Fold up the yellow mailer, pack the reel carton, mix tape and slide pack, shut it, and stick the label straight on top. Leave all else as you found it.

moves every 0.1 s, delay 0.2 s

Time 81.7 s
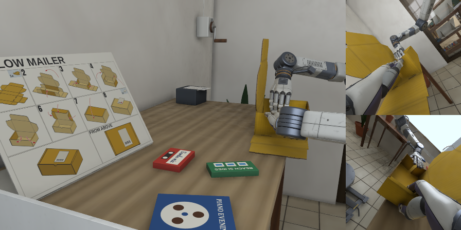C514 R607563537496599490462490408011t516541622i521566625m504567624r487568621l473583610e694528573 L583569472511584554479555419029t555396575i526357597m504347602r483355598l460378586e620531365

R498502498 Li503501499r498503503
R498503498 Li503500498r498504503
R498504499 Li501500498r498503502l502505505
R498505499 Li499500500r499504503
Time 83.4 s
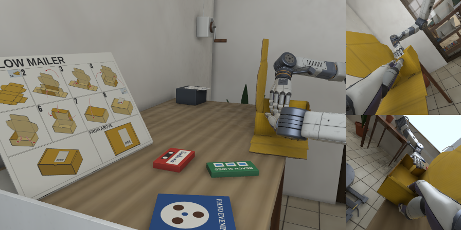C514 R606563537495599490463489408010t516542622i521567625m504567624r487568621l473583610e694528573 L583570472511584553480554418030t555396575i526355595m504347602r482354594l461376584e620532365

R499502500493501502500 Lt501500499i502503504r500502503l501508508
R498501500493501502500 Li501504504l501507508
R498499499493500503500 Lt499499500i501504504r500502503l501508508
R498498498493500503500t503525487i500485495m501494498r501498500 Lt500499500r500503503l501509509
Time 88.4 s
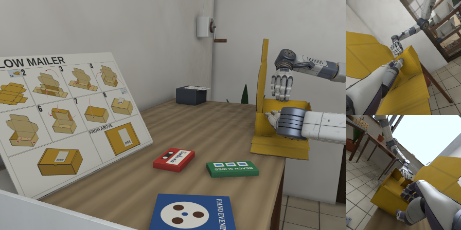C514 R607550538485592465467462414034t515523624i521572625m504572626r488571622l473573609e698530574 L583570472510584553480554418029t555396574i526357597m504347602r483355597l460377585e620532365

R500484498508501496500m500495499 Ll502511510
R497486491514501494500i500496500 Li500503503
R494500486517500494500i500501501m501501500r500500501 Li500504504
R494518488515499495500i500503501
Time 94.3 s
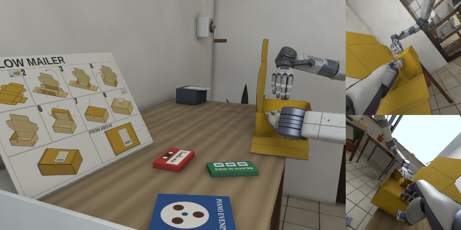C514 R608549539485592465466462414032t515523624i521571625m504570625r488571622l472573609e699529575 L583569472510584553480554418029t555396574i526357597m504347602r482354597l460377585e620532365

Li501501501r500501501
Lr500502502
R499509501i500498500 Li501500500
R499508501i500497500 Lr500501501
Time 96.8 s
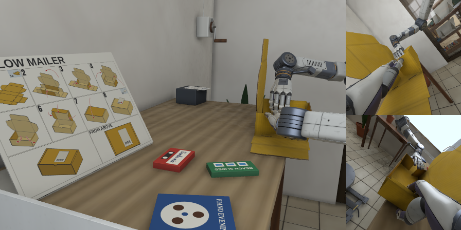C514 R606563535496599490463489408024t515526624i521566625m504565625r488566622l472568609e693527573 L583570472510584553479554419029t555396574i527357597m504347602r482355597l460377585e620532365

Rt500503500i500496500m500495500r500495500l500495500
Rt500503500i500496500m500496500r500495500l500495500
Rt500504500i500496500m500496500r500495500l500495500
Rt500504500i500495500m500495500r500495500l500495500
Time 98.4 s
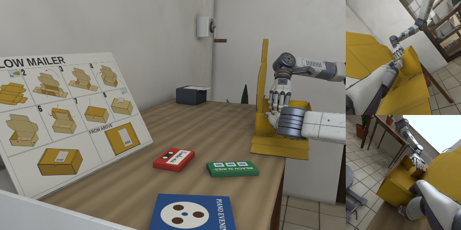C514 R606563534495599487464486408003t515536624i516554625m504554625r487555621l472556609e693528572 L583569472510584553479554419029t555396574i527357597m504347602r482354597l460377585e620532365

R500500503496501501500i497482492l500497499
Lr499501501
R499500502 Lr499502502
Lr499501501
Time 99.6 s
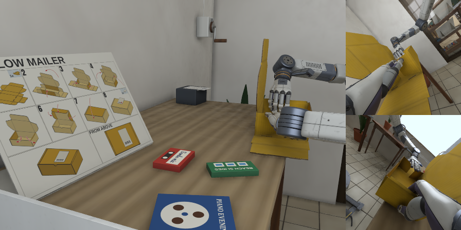C514 R606563535493598482465481409003t516536624i522554626m504554625r488555622l473557609e694529572 L583569472510584553479554419029t555396574i527357597m504347602r483355597l460377586e620532365

R498510499505501498500 Lr498501498l502509509
R498511499504501498500 Lr498500497
R498512500503500498500 Lr498498495
Lr499497495l502509509
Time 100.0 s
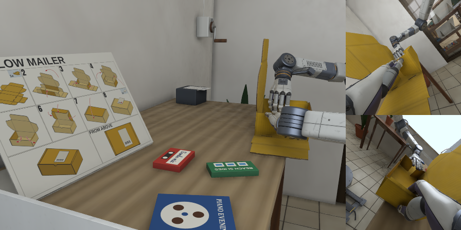C514 R605563535494599489464487408003t516536624i522554626m504554625r488555621l473556609e693528572 L583569472510584553479554418029t555396574i527356597m504347602r482355597l460377586e620531365

Lt501501500i501501502r501499501l502510509
Lr502500502
Lr502501503l502509509
Li501502502r501502503l502509509
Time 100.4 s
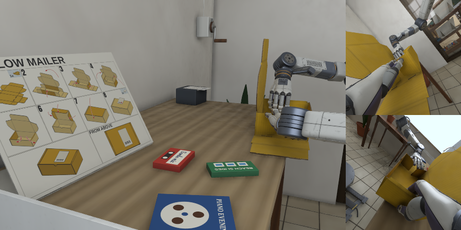C514 R605563535495599490464489407003t516536624i522553625m504554625r488554621l473555609e692528572 L583569472510584553480554418030t555396574i527355595m504347602r481353594l460377585e620531365

Lt500499500i501502503
R498511500t501518494i498491496m500495498r500498499l500499500
Rt500501500i500499500m500499500r500499500l500500501
Rt500498500i500502500m500502500r500502500l500502500 Li501502503
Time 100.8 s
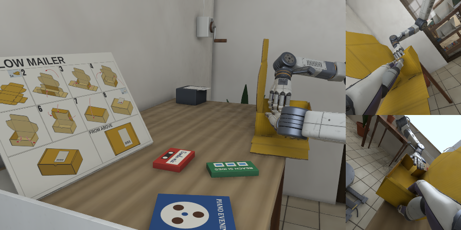C514 R605563535495599490464489407003t516535624i522554625m504554625r488554621l473555609e692528572 L583569472510584553480554418030t556396574i527355596m504347602r482355597l460377585e620531365

Rt500496500i501504500m500504500r500505500
R500496500497501500500t500491499i500513499m500508499r500507500l500510500 Ll501510509
R502474500493500502500t499486500i500516500m500516500r500511500l499515500 Li501503503l500510509
R503458503488500504500t499492500i499513500m500513500r500510500
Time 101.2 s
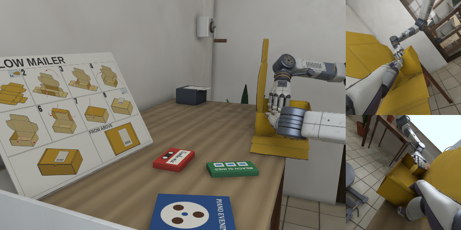C514 R605565535496599490464490407011t516532624i523557625m504557625r488558621l473557609e693529572 L583570472510584553480554418030t556396574i527356596m504347602r483354597l461377585e620532365

R503454506484500506500t499498500i499505500m500507500r500508500l500508500 Li502502502r499501501
R503462510484500506500i499500500m500501500l500503500 Li502503503l499509509
R504478514488500504500r500502500 Li502502501
R504492514492500502500 Li502503502l499509508
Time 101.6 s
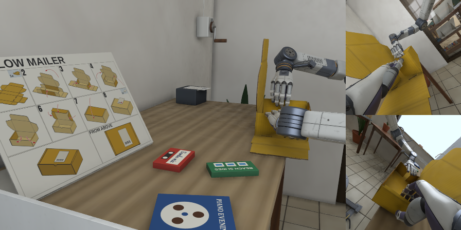C514 R606549535489596474465472411034t515522624i522571625m504571625r488569621l473572609e696527574 L583569472510584553480554419029t556396574i526356597m504347602r482355597l461378586e620531365

Li503502501
R500504503 Li503503502
R499510500 Li503502500r501500500
R499514500 Li503502501l499509508
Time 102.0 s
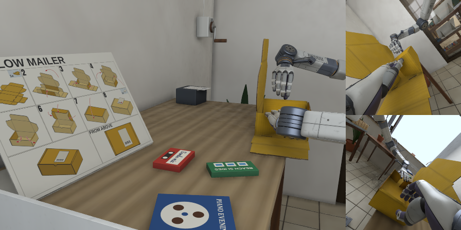C514 R608545539486593465466462414032t515523624i521570625m504570625r488570621l472573609e698528575 L583569472511584553480554419029t555396574i526356597m504347602r482355597l461378586e620531365

R499515500e502502500 Li503500498
R499512501 Li502501498r500501501l499510510
hold
R499507502 Li500501500
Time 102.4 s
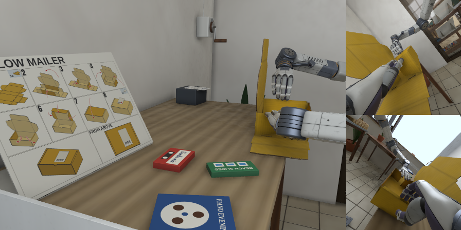C514 R608549539486593465466462414034t515523624i521572626m504572625r487571621l472573609e699529575 L583570472510584553479554418029t556396574i528357596m504347602r483354597l460377584e620532365

Ri499497499 Li500499499
Ri499496499m500497500 Li499499500
Rm500496500 Li499500502r500502502
Ri500495500r500499501 Li498500502
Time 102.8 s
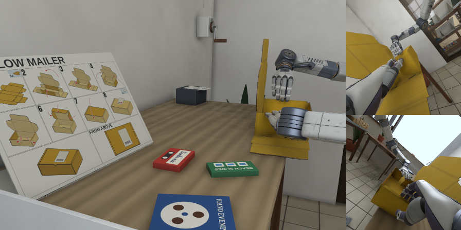C514 R608550539485592465466462414035t515523624i521573625m504573625r487571621l472573609e699529575 L583570472510584553479554418028t556396574i529358595m504347602r483355597l459377584e620532365

R500503502m500496500 Lt500501501
R502496501502500498500i500495500m500495500 Ll501511510
R505489500504500498500i500495499m500495499r500499500
R505489502505500498500i500495499 Lr500501502
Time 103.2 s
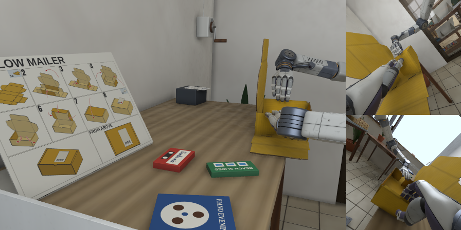C514 R608550538486593465466462414034t515523624i521572626m504572626r487571622l472573609e699529575 L583570472510584553479554419029t555396574i527357596m504347602r483355597l459377585e620532365

R504495504505501498500 Lt499499500i500501502
R501504504i500502500m500502500 Lt501500499l501511510
R499509502 Lt500499499r499501501
R498511501 Li500501501r499502502
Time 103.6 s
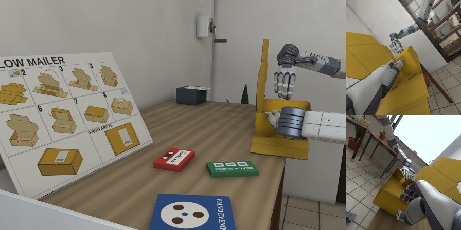C514 R610547539488595471465469412029t515523624i521567625m504567625r487571622l472573609e700526577 L583570472510584553479554419030t555396575i527356596m504347602r483355598l460377585e620532365

R498513500i500502501m500502501 Lr499501501l501511510
R498513500i500502501 Lt501500500
hold
Ri500502501 Lt502501500i500500501r500501500l502510510
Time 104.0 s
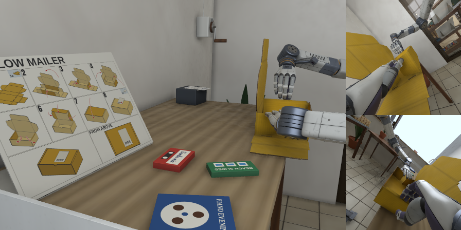C514 R610548540487595470465468412031t515523624i521569625m504569625r487571622l472573609e700527576 L584569472510584553479554419029t555396574i527357597m504347602r482355598l459378585e620532365

R498513499m500502500 Lt500500499
Ri500503501 Li500501502
Rm500503501 Lt499500500i500503504r500501501l502510510
Rm500502501 Lt500500501i500504505r501502502
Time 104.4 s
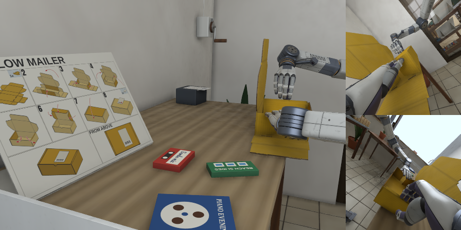C514 R610548540487594470465467412031t515523624i521569625m504570625r487571622l472573609e700527576 L584569472510584553479554418030t556396574i526355595m504347602r482356598l459377585e620532365

Ri500503502 Lt501501501i500504505l502510510
R497507499 Lt499500501i501504505l502509509
R496499499 Lt500500501i501504505r500501502l502509509
R493497498 Li502501501l502510509
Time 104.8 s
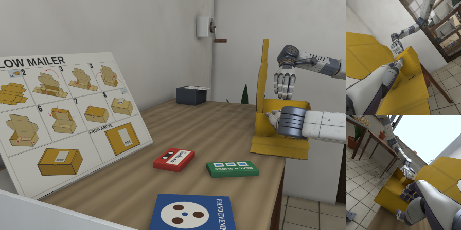C514 R610548540487594470465467412032t515523624i521570626m504571625r487571622l472573609e700527576 L583569472510584553480554419030t555396575i526356597m504347602r483357599l460378586e620532365

R491499498m500499500 Li501504504r499501502
R493503499i500499499 Lt501500499i501504503r498500500
R496508500 Lt500500499i502502501r498500500l501510509
R498510500 Li502499498r498500500
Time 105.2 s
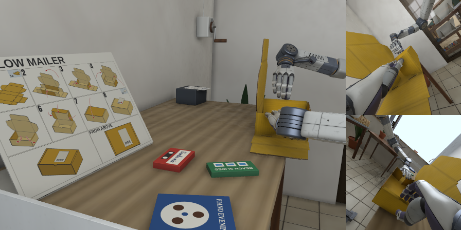C514 R608547540488595471465469412034t515523624i521572627m504571626r487571622l472573609e698527576 L583569472510584553479554419029t555396575i526358599m504347602r483356598l461377586e620532365

R499512501 Li502498498l501510509
R499511501i500498500m500499500 Lt499499500
Lt500499500
Ri500496499m500497499r500500499 Ll501510510
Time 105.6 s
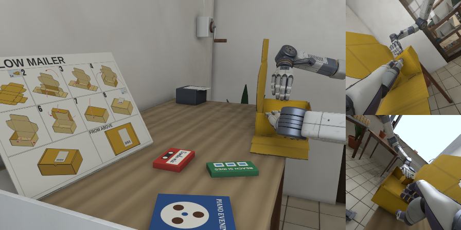C514 R608549539487595471465468412035t515523624i521573626m504573626r487571622l472573609e698528575 L583570472510584553479554418030t555396574i527357596m504347602r482355597l460377585e620532365

hold
R500507503i500495499m500496499
R500506503 Li500501501
Rm500495500r500499500
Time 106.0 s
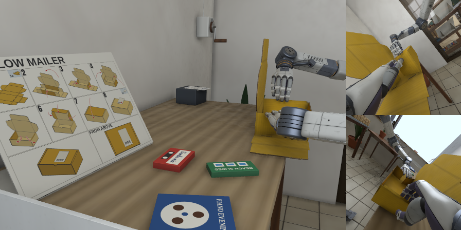C514 R608550539487595471465468412034t515523624i521573625m504573625r487572621l472573609e698528575 L583570472510584553479554418029t555396574i527356596m504347602r482355597l460377585e620532365

R501500503501502499500t500490501i499505500m500506500r500508500l500510500 Ll501511510
R504484501501508498500t500481501i499517500m500512501r501518500l501516500 Li500501502
R508471499502516498500i499520499m501514500r501518500
R510472495502525497500t500490499i500513499m500514499r500511500e531488518 Lr499502502
R511485493503532497500i501503500m500507499l500503499 Li500501501
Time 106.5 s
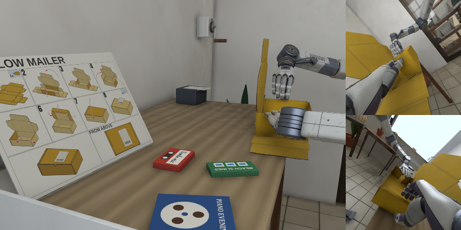C514 R609544539486595473456470416063t515507625i520587625m504583626r488587621l473588609e702526578 L583570472510584553479554419029t555396574i527356596m504347602r482355597l460377585e620532365

R511493492503535496500l499503499 Li500502502
R510494492503535497500t500499500 Lr500501501l502510510
R510496490502535497500i500499500
R510498489502535498500
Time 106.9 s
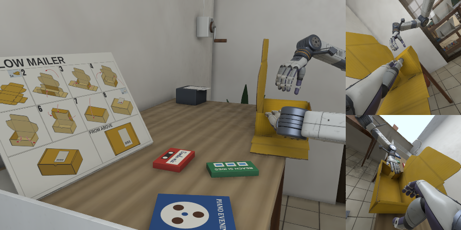C514 R614539536481597486422476443072t515504624i521591625m504591625r488591621l473592608e714522583 L583569472510584553479554419029t555396574i527357597m504347602r482355598l460377585e620532365

R510501488501535500500
R509502487500536501500
R507504486500535502500 Li501501502l501511510
R505504486500536502500
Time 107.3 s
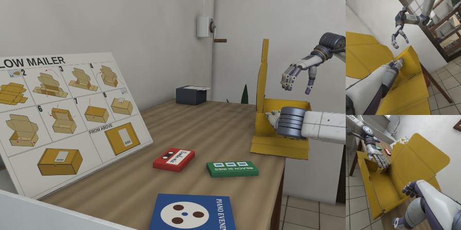C514 R619539531477597498403477490072t515504624i521590625m504591625r488591621l472592608e716524583 L583570472510584553479554419029t555396574i527356597m504347602r482355597l460377585e620532365

R503505487500536502500 Li501501501
R500508489500532502500 Li500504504
R498518493500520501500 Li500505505r499500501
R497525498 Li501502502
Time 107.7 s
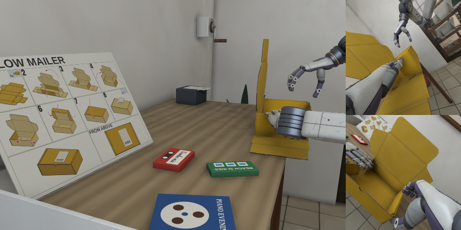C514 R620540527475597507408474530072t515504624i521590625m504591625r488591621l472592608e705534574 L583569472510584553479554419029t555396574i526356596m504347602r482356598l460378586e620531365

R496522502
R494511503 Li503501500r500501501l500509509
R492504502 Li503501500r500504504
R491501502 Lt501501500i503501499r500501500
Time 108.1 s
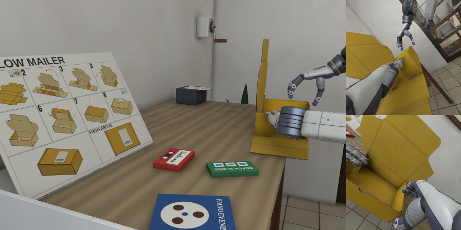C514 R619547527476597509410474536072t515504624i521590625m504591625r488591621l472592608e705538571 L583569472510584553479554419029t555396574i525357598m504347602r482355598l461378586e620531365

R492501503 Li503501499r499500499
R493501503 Li504501498l500509508
R495501502 Lt502500500i504500497r498500498
Lt503501500i503499496r498500498l500508508
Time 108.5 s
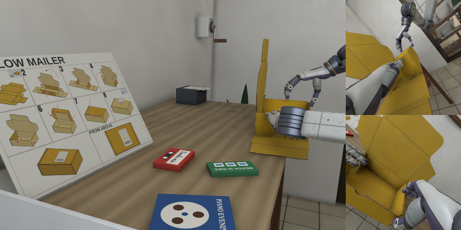C514 R616547528476597509410474536073t515503624i521590625m504591625r488591621l472592608e704537571 L583569472510584553479554419029t556396574i528358598m504347602r483355598l460378586e620532365

Lt502500500i499499499r498500499l500508508
Rt500502500 Lt499500500i497501503r499501499
Lr499501499l500508507
Rt501503500 Li499500501r500504502
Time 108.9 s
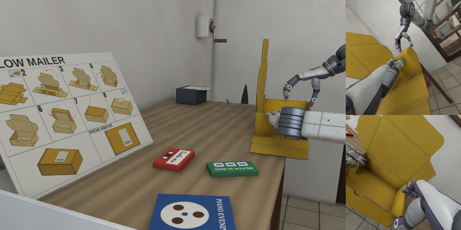C514 R616547528476597509410474535073t515502624i521590625m504591625r488591621l472592608e704537571 L583569472510584553479554419029t557397574i527357597m504347602r482354597l460377586e620532365

Lr499500497l501508507
R498502501t501503501 Lr500501498l501509508
Lr500500497l501509509
Rt501503501 Lr500501501
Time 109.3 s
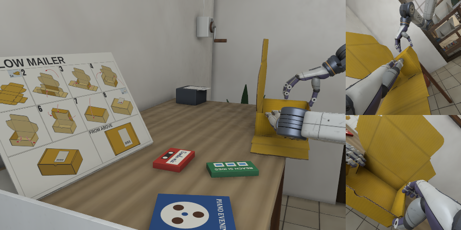C514 R616548528476597509410474535073t515503624i521590625m504591625r488591621l472592608e704537571 L583570472510584553479554418030t556396574i527356596m504347602r482355595l460376584e620532365

R498501500 Lr501501503
Rt501504500 Lr501500502l501510510
Li500501501r500500502
R498504501 Lr500500502
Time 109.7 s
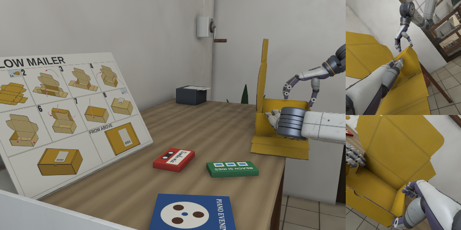C514 R616548528476597509410474535072t515503625i521590625m504591625r488591621l472592608e704537571 L583570472510584553479554418030t556396574i527356596m504347602r482355596l460376584e620532365

R497509500 Ll501511511
R496512500 Li500501501
R496514500 Lr500503503l502511511
R497514500 Li500501501r500504504
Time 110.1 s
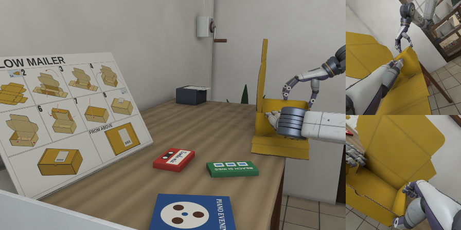C514 R615549528475596510410473535071t515504624i521590625m504590624r488591621l472592608e705538570 L584570472510584553479554418030t556396574i527357597m504347602r482354596l459377585e620531365

Rm501499502 Li500501501r500502502
R497513501m501499503 Li500501501r499500500
Li500501502
Rm501499504 Ll503510510
